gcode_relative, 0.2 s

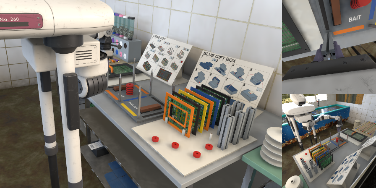R 522 446 940, 0 0 -100, -4 -100 0, 30. Base. Camera -85 -803 1405, 53 75 -41, 83 -55 6

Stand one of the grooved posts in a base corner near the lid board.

G91 G1 X0.2 Y0.0 Z-7.7 A0.0 B0.0 C0.0 S0.3
